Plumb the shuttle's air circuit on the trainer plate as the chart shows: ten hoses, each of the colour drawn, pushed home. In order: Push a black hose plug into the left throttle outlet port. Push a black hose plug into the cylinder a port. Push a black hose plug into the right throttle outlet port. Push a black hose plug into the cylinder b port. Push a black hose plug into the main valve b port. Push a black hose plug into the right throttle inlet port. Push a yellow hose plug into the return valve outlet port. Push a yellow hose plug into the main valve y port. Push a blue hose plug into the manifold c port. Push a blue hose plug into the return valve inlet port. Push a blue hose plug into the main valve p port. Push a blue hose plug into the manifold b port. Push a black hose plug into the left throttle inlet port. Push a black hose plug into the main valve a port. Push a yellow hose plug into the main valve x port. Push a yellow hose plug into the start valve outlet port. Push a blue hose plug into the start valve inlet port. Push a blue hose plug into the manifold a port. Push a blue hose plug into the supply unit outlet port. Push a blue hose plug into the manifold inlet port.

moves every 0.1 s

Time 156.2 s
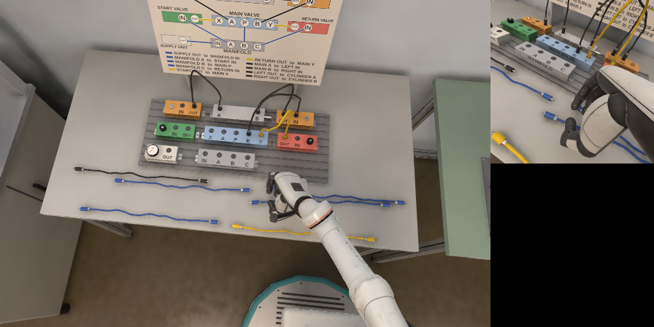C571 R517798318464593493494505600007t524546655i525588657m509561605r486557594l469555584e566670214

R477511497500502500500
R477511497500502500500
R483509498
R491506498
R497505499500500501500
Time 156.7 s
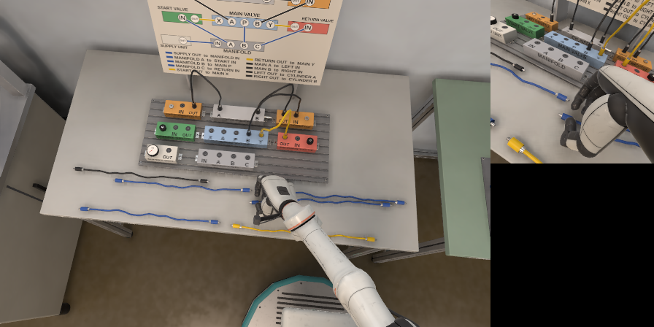C571 R508804317465593494496505600007t524546655i525588657m509561605r486557594l469555584e562671219

R500507499
R501508499
R501508499
R501507499
R501506499
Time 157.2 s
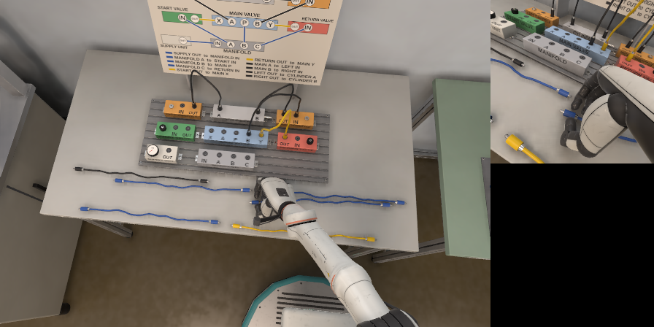C571 R508808317464593494496505600007t524546655i525587656m509561605r486557594l469555584e560673222

R501504499
R501504498
Rt500504500i500496501
hold
Rt500504500
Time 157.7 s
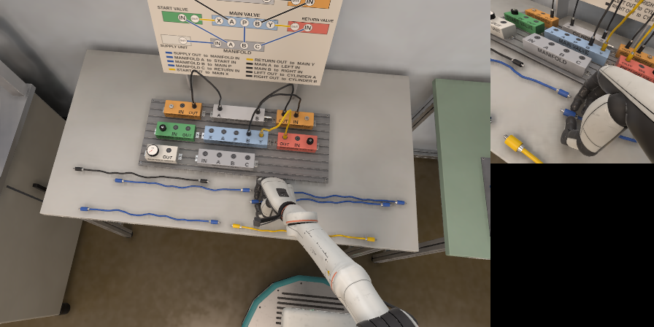C571 R508808318464593495496504600002t525549655i526583656m509561605r486557594l469555584e560673223

Rt500503500i500496501
Rt500503500
Rt500498500i500501501
Rt501507496i501494496m500500498r500500498l501501499
Rt502515492i503486492m500500495r500500496l501501496
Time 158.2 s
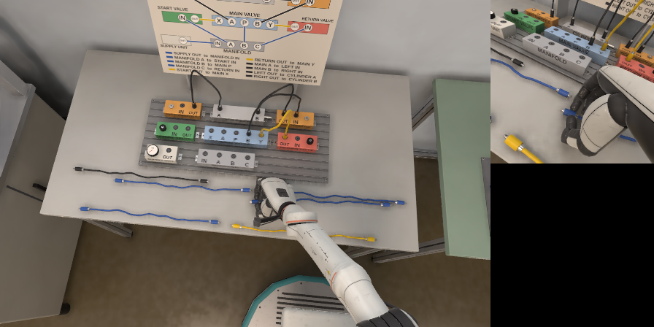C571 R508809318464593494496505600000t525551653i526581655m509562604r486557593l470555584e560673223

R500503498t503522489i504480489r500500496
Rt502520490m500500495r500500496l501501496
Rt502520490m500500496r500500496l501501496
Rm500500496r500501496
Rm500500496r500501496l500501497
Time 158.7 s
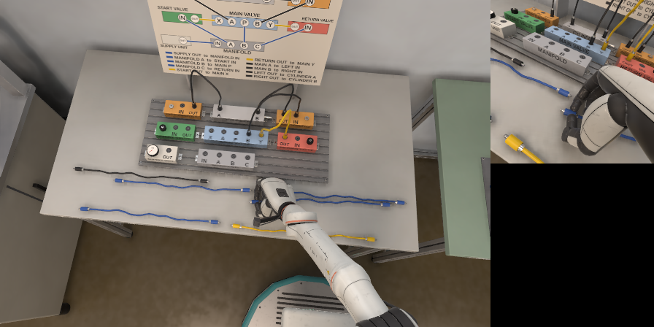C571 R508809317464593494496505600000t525553653i526580654m509562596r486558586l470557577e560673223

Rt503520490m500500496r500501496l500501497
Rm500500496r500501496l500501497
R501501498m500500496r500501496l500501497
R501500498
R501497499499501501500m500502498r499502498l500501498
